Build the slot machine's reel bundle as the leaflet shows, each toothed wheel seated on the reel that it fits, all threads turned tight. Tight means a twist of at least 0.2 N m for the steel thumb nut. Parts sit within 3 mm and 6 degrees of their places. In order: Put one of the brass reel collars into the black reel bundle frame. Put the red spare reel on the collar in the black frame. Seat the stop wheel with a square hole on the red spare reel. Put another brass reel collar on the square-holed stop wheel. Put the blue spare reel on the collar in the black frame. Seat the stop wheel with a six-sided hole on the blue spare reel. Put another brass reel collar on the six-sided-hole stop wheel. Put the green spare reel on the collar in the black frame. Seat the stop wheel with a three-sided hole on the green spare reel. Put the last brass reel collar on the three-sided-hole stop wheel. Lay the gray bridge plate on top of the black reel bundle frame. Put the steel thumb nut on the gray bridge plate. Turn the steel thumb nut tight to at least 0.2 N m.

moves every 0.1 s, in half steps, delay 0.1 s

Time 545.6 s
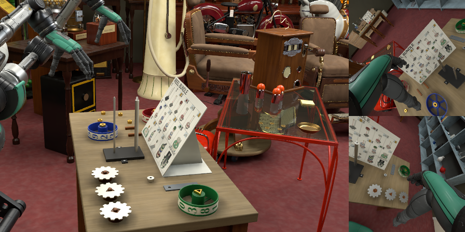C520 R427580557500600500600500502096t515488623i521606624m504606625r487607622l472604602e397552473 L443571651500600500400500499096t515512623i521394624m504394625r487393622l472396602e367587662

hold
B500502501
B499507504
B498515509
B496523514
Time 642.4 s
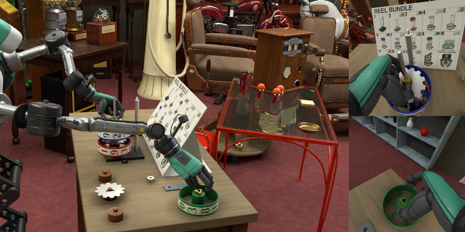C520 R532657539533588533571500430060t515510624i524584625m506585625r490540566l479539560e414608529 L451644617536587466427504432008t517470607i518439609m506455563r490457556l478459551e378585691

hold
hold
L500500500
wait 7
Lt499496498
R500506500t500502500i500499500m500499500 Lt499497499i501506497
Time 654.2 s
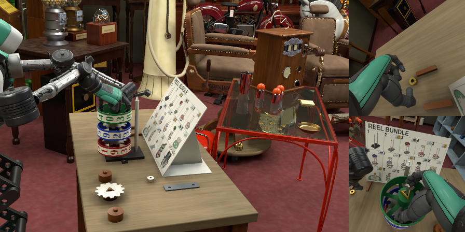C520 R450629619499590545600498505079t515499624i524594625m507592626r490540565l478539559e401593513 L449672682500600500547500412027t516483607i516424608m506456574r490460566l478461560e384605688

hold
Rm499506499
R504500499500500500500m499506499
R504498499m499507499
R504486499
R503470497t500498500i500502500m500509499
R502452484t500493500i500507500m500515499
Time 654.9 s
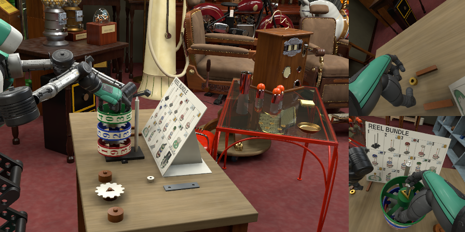C520 R450628619499590545600498505081t515499624i524594625m506596625r490540566l478539559e401593513 L449672682500600500547500412027t516483607i516424608m506456574r490460566l478461560e384605687

R500444468t500491499m500508500
R505452436m500503500
R507472409i500503500m500498501
R514500395
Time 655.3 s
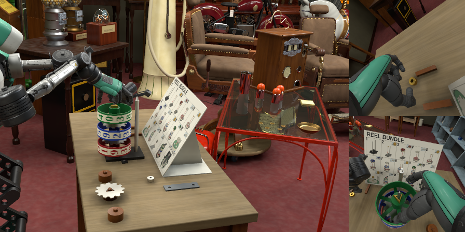C520 R451618610500590545600498505096t515491624i524602625m506606625r490540566l478539559e395595506 L449672682500600500547500412027t516483607i516424608m506456574r490460566l478461560e384605688

R519522396500502500500
R518540400502502499500
R515550403502502499500
R514556406502502499500
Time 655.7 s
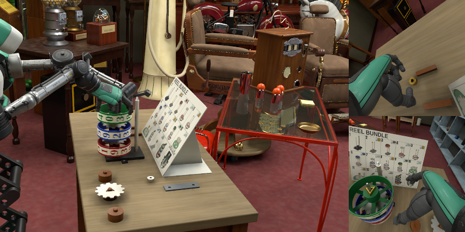C520 R455623589500589546600498504096t515490623i524604625m506604625r490540566l478539559e382604495 L449672681500600500547500412027t516483607i516424608m506456574r490460566l478461560e384605688

R513560409502504499500
R510566412502504499500
R509570415502504499500
R505572416502504499500e439534483 Le498500501
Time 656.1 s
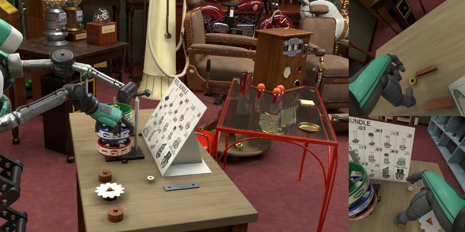C520 R458636571502588547600497502096t515490623i524604625m506604625r490540566l478539559e368611489 L449672681500600500547500412027t516483607i516424608m506456574r490460566l478461560e384605688

R504574419502504499500
R504574423504504499500
R503576426502504499500
R503566436502504499500
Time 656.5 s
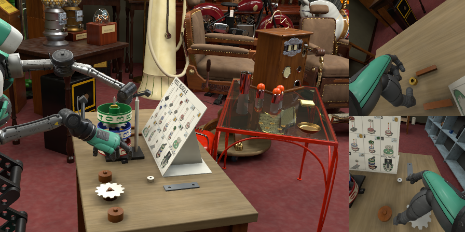C520 R459651554504587549600496499096t515490623i524604625m506604625r490540566l478539559e358616487 L449672681500600500547500412027t516483607i516424608m506456574r490460566l478461560e384605687

R503554447
R500540463502502499500
R500526474e489508500
Re496510501
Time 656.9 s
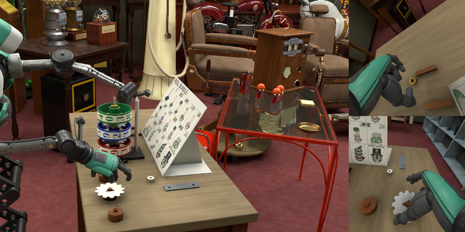C520 R459661545505586550600496497096t515490623i524604625m506604625r490540566l478539559e354618487 L449672681500600500547500412027t516483607i516424608m506456574r490460566l478461560e384605688

R500502496
R500498500
hold
R501502502t500499500i500501500m500501500
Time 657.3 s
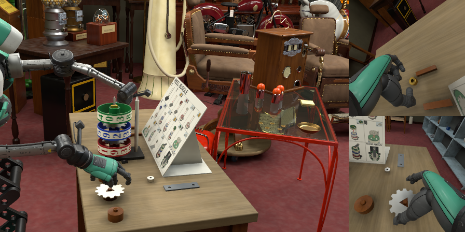C520 R460663543505587550600496497096t515490623i524604625m506604625r490540566l478539559e354618487 L449672682500600500547500412027t516483607i516424608m506456574r490460566l478461560e384605687

R501516502t500498500i500502499m500502500
R499532503t500498500
R498546501
R500550500
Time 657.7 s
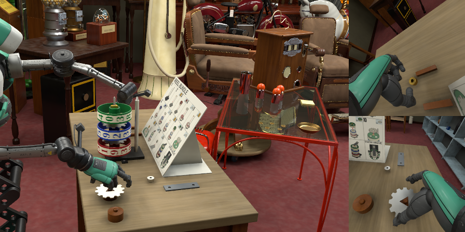C520 R460667544505587550600496497096t515488623i524602626m506606626r490540566l478539559e355618487 L449672681500600500547500412027t516483607i516424608m506456574r490460566l478461560e384605687

R500542500
R500528500
R498514501
hold
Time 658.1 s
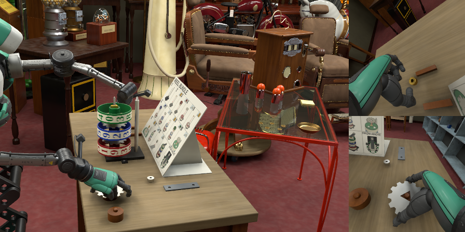C520 R460674544505586550600496497096t515488623i524602626m506606626r490540565l478539559e356617487 L449672681500600500547500412027t516483607i516424608m506456574r490460566l478461560e384605687

Rr500500501
Rt500502501i500503499m500498500
Rm500492500
Rt500501501m500489500
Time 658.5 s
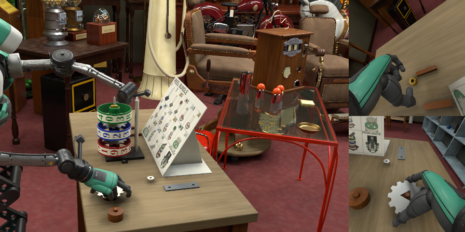C520 R460674544506587550600495497096t515488623i524602625m506605625r490540566l478539559e356617487 L449672682500600500547500412027t516483607i516424608m506456574r490460566l478461560e384605687

Rm500489500
Rt499507502i500499500m500501500
R500502500t500509502i500497501m500503500r500500498l501500499
Rt500512503i500495501m501500500r500500497l501500498
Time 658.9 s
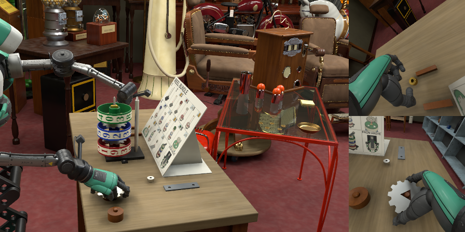C520 R460675544505587550600495497095t515490624i524602626m506596626r490540566l478539559e356617487 L449672682500600500547500412027t516483607i516424608m506456574r490460566l478461560e384605687

Ri500495501m500497500
Ri500493501m500496500r500501497l500500498
Rt499509501
Rt499511502i499493501m500498500r500501498l500501498
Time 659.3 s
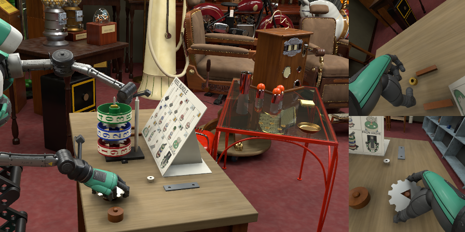C520 R459675544505587550600496497089t516494625i524601626m506594626r490541563l479539557e356617487 L449672682500600500547500412027t516483607i516424608m506456574r490460566l478461560e384605687

R500498500t499511502i499493501m500498500r500500498
R500484500t500511502i499492502m500498500r500500498l500501498
R501464504t500512502i499491502m500498500
R501436519499502498500t501513502i499490502m500497500r500501498e494508500
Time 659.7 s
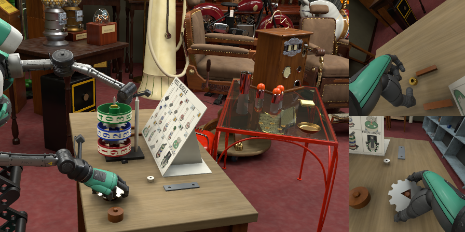C520 R459673544505587550600496497084t515497625i524600626m506593626r490541561l478541555e355617487 L449672681500600500547500412027t516483607i516424608m506456574r490460566l478461560e384605687

R499416535499504498500t501515501i499488501m500495499l500500499
R496406555497506499500t502516501i500487501
R496404566497506499500t502517501m500495500r500500499
R497406572497508499500t502518501i500487502r500500499l501500499
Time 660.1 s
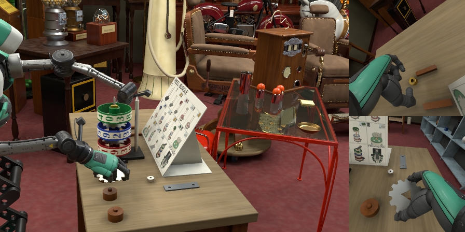C520 R459657552507587549600495494081t515498625i524598625m506590625r490542559l478541554e357617487 L449672681500600500547500412027t516483607i516424608m506456574r490460566l478461560e384605688

R496406571497508499500t501519501i499487502m500495500
R496406571497506499500
R497406572498506501500t501520501i499485502m500493500r500501498l500501499
R495408575497506499500t502522501i499484502
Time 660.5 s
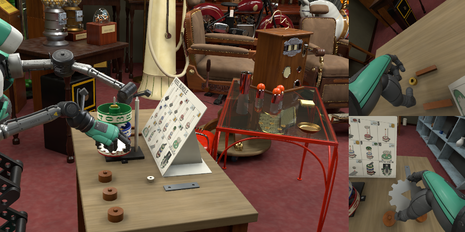C520 R458638566510588547599494489080t515499625i524598625m506590625r490542558l479541553e368612489 L449672681500600500547500412027t516483607i516424608m506456574r490460566l478461560e384605688

R493412580497508499500
R491420585497508499500
R490428592497506499500e573442544
R487440598497506499500t502523501i499483502m500493500r500501499l500500499
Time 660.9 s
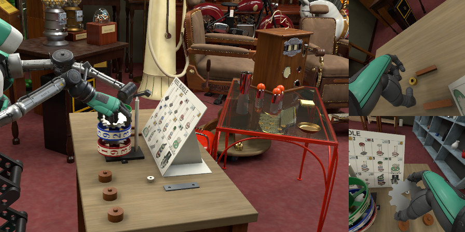C520 R457621583513589544598493483080t515499625i524598625m506590625r490543557l478542552e383602496 L449672681500600500547500412027t516483607i516424608m506456574r490460566l478461560e384605687

R485450603497506499500
R482470611499506498500
R481486609499506498500e563442578
R481500598
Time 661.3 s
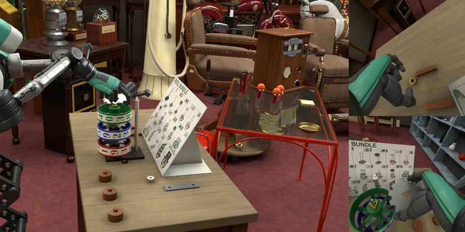C520 R454613604516589542597492479080t516499625i524598625m506590625r490543556l478542551e398590510 L449672681500600500547500412027t516483607i516424608m506456574r490460566l478461560e384605687

R482506580500502500500
R485512555500502500500
R491508536
R496504517
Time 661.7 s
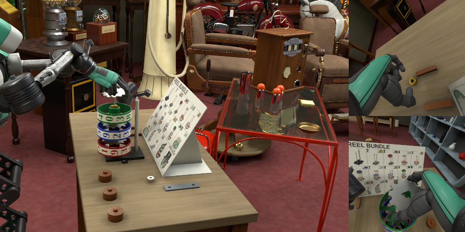C520 R451614619517590541597492477080t516499625i524598625m506590625r490543556l478542551e404585521 L449672682500600500547500412027t516483607i516424608m506456574r490460566l478461560e384605687

hold
hold
hold
hold
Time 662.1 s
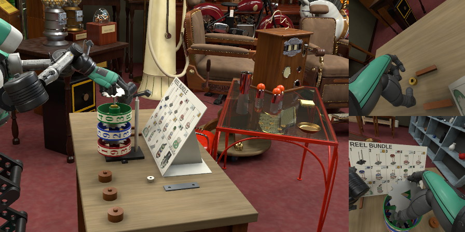C520 R450615620517589541597492477080t516499625i524598625m506590625r490543556l478542551e405585521 L449672681500600500547500412027t516483607i516424608m506456574r490460566l478461560e384605687

R498502501497500503500
R498506501492502507500
R501510502489502511500
R501516502489500511500
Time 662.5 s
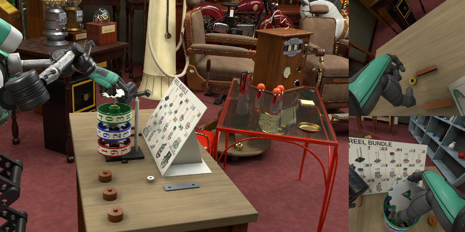C520 R450616620514592537597495477080t516499625i524598625m506590625r490543556l478542551e406584523 L449672682500600500547500412027t516483607i516424608m506456574r490460566l478461560e384605687

R500528500492500507500t501522501
R500538500
R500536500e501506497
R499526498
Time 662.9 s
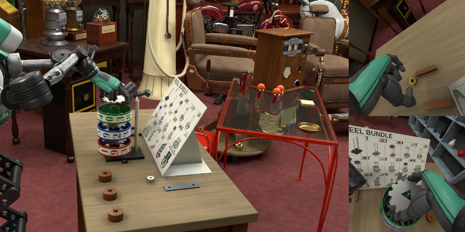C520 R450623620510593534597498477080t516499625i524598625m506590625r490543556l478542551e407586524 L449672681500600500547500412027t516483607i516424608m506456574r490460566l478461560e384605687

R497512499
hold
hold
hold
R500504500
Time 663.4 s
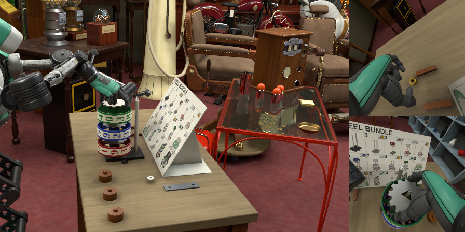C520 R450625620511593534597498477080t516499625i524598625m506590625r490543556l478542551e407586524 L449672682500600500547500412027t516483607i516424608m506456574r490460566l478461560e384605688

R497508499501502502500
R497512499
R497512499
R499514498
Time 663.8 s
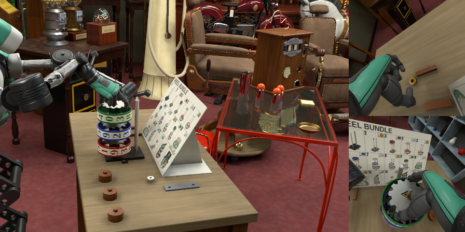C520 R450627620510593534597498476080t516499625i524598625m506590625r490543556l478542551e407587524 L449672682500600500547500412027t516483607i516424608m506456574r490460566l478461560e384605687

R499512498
R500508500
hold
hold
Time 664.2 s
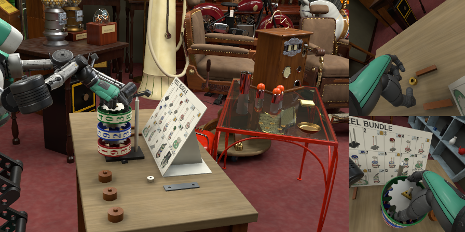C520 R450629620510593535597498476080t516499625i524598625m506590625r490543556l478542551e407588524 L449672681500600500547500412027t516483607i516424608m506456574r490460566l478461560e384605687

Rt500511501i499491501m500497500 L500512500t501495500i501505500
Rt500499500i500499500m500499500 L500524500t500497499i500503499l500500499
Ri500501500m500501500 L501534502t500498500i500502500l501500500
Rt500499500i500502500m500502500 L499534503t500501500i500501500
Rt500500501i500502500m500503500 L498528501t500498500i500504499m500500499r500500499l500500499
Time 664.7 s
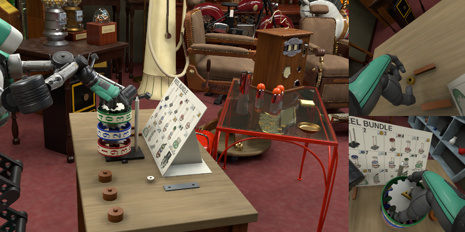C520 R450629620510593534597498476084t516496625i524600625m506591625r490543556l478542551e407588524 L449677682500600500547500412023t516479606i516427608m506456574r490460566l479461560e384608687

R499498498t500502500i500499500m500499500 L500518500t501497500i501505500m500500501r499500500l500501500
R499492496t500498500i500501501m500502500 L500510500t501492500i501509500m500500501
R500488494t500498499i500502500m500503500 Lt501489500i501511501m500500501r500500501l500500501
R499482492t500492498i500505499m500515500r500498503l500499501 Li501511500
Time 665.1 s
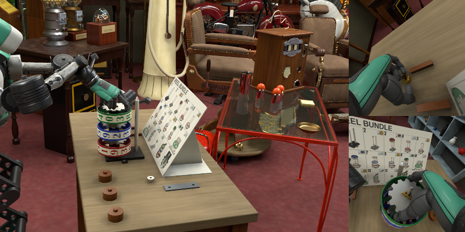C520 R450629619510593534597499476087t516495625i524602625m506593625r490543556l478542551e407587523 L449681682500600500547500412014t517475607i517434608m506456575r490460566l479461560e384610686

R498476490t500491497m500516499r500499503l501498505 Lt501493500i501505500
R496464484t500491497i500507497m500510499r500498506l500499504 Lt500504499i501502498m500500499r500500499l500500499
R494456474t499492497i500502499m500504499r500499503l500499503 Lt500502498i501504497m500500497r500500498l500500498
R487456447t499500500i500499500m500498500l500500502 Lt500498497i501507496r500500497l501500497
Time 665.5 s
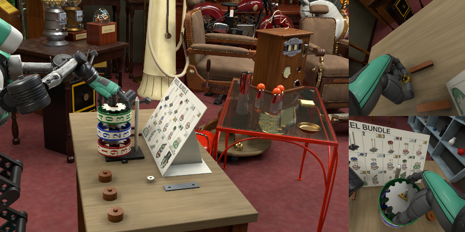C520 R450623617510593535597498476096t516487622i524605624m507607625r490541561l478540555e405587521 L449681682500600500547500412009t517472607i518439608m506456574r490460566l478461560e384610686

R485462420500498500500t499504502i500499501m500497501r500500502e451512431 Lm500500497r500500497
R499472401503496501500l501500502 Lt500492498i501507498m500500497r500500497l501499497
R516480395504494500500 Li501509496m500500497r500500497
R528488396506494500500r500500502l500500502 Lt500494497m500500497r500500497l500500498
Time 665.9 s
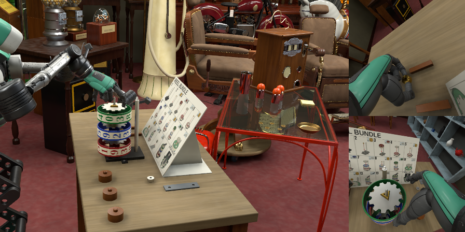C520 R449616600510593536597499477096t515489623i524603625m506604625r490541563l479540557e394592506 L449681682500600500547500412008t518470607i518439608m506456570r490460562l479460556e384610686

R532488397506494500500 Li502510495m500500497r500500497l500500498
R535488398506494500500r500500502 L500500500m500500497l500500498
R533488399507494501500r500499501 Lm500500497r500499497l500499498
R531488399506494500500r500499501l501499501
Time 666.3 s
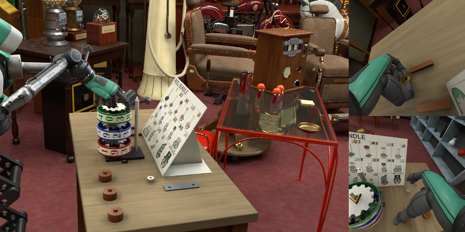C520 R455613580508591541598499482096t515490624i524603625m506604626r490541565l478540559e382602496 L449681682500600500547500412007t518470607i518439609m506456566r490460559l479460554e384610686

R532488401506494500500 Lm500500497l500499498
R529488415506496500500
R522490431504496500500 Lm500499498r499499499
R515492451
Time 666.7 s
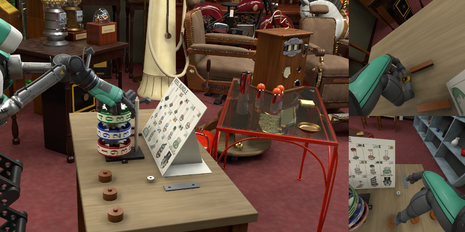C520 R462611561506589545599500486096t515490624i524603625m506604626r490540566l479539560e375606492 L449681682500600500547500412007t518470607i518439609m506456563r490459557l478459552e384610686

R511496468502498499500
R505498485 Lt499495497r500498499l500499499
hold
hold
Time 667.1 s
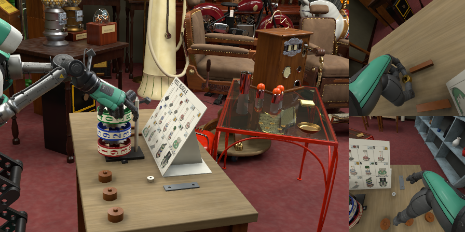C520 R464610555506588547599500487096t515490624i524603625m506604626r490540566l479539560e374607491 L449681682500600500547500412008t518470607i518439609m506455563r490458556l478458551e384610686

hold
R500500500 L500484500
L499464498500502500500
L497438493500510500500
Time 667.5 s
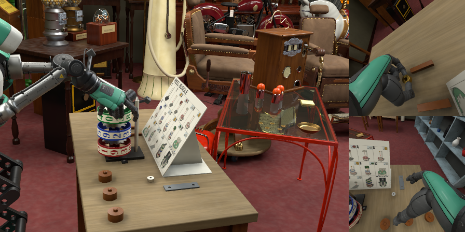C520 R464610555506588546599500487096t515490624i524603625m506604626r490540566l479539560e374607491 L449678682500600500547500412008t518470607i518439609m506455563r490457556l478458550e384608687

L493424483500522500500e491446521
L491418473500532500500e487436520
L490420470501536502500
L491420467501538502500
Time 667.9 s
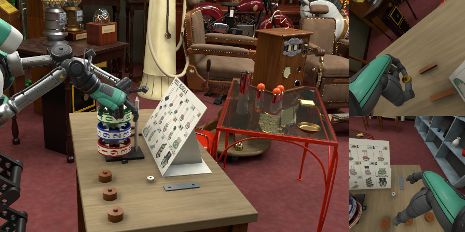C520 R464610555506588546599500487096t515490624i524603625m506604626r490540566l479539560e374607491 L448662677500600501528501404008t518470607i518439609m506455563r490457556l478458550e381596691

L491422467500538500500
L491422467500540500500
L490422470501540502500
L491424467503540501500e479446502
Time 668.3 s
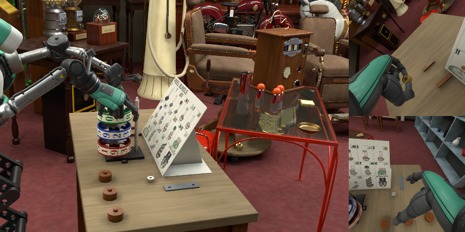C520 R464610555506588546599500487096t515490624i524603625m506604626r490540566l479539560e374607491 L446646670500600501501501400008t518470607i518439609m506455563r490457556l478458550e377587694

L490426465502538499500e475438497
L493428460500538500500e474440493
L494432457501540502500
L496438452501540502500
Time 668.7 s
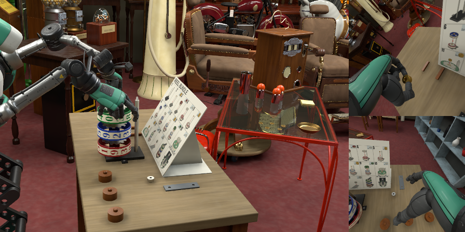C520 R463610555506588546599500487096t515490624i524603625m506604626r490540566l479539560e374607491 L444632663501600502473502404008t518470607i518439609m506455563r490457556l478458550e373576693

L498444447500540500500
L498452441500538500500
L500456435500538500500
L502462430500540500500e497482477
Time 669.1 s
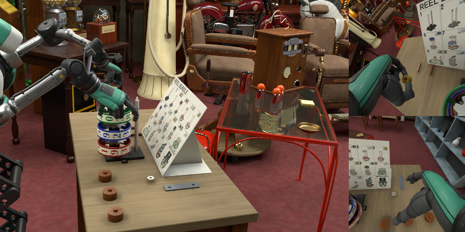C520 R464610555506588546599500487096t515490624i524603625m506604626r490540566l479539560e374607491 L444622651501600502448502415008t518470607i518439609m506455563r490457556l478458550e371572691

L505466425502540499500e500482472
L507472420502540499500e504488468
L508480417500538500500
L508488424500532500500
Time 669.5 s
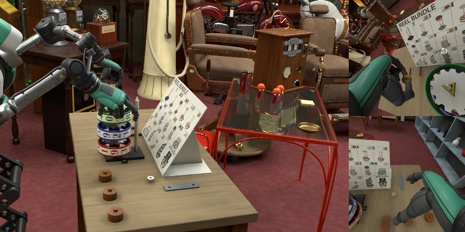C520 R464610555506588546599500487096t515490624i524603625m506604626r490540566l479539560e374607491 L445616635502600503426503432008t518470607i518439609m506455563r490457556l478458550e372569684

L507492432500528500500
L506496450499520498500
L504498466499514498500t498495496i502511494
L500498485
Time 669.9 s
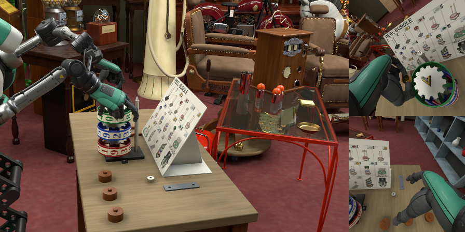C520 R464610555506588546599500487096t515490624i524603625m506604626r490540566l479539560e374607491 L447615624502600503417503445008t518470607i518439609m506455563r490457556l478458550e374570679

hold
L500500500
hold
L501500497
L507500486
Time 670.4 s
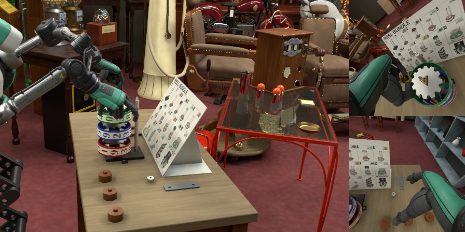C520 R464610555506588546599500487096t515490624i524603625m506604626r490540566l479539560e374607491 L447615623503600502416503445008t518470607i518439609m506455563r490457556l478458550e375570678

L515502477500502500500
L516510474e516518474
L513516478e516522481
L507522486e514524492
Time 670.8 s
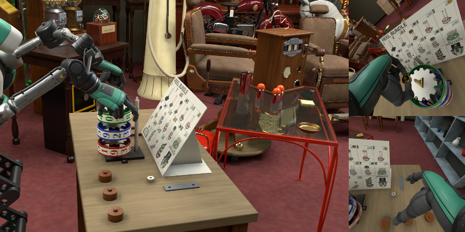C520 R464610555506588546599500487096t515490624i524603625m506604626r490540566l479539560e374607491 L450616619502600502416503446008t518470607i518439609m506455563r490457556l478458550e377573674

L503520497e512522502
L498522501499500498500e511520506
L499524503e511524511
L500526500e512526508
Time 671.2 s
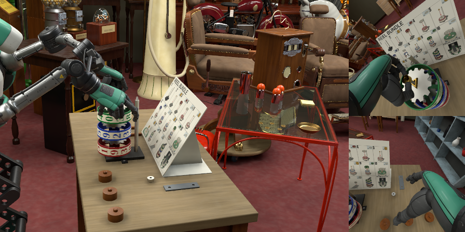C520 R464610555506588546599500487096t515490624i524603625m506604626r490540566l479539560e374607491 L450621618503600502416504446008t517470607i518439609m506455563r490457556l478458550e379578675

L500530500
L500524500
L501520502
hold
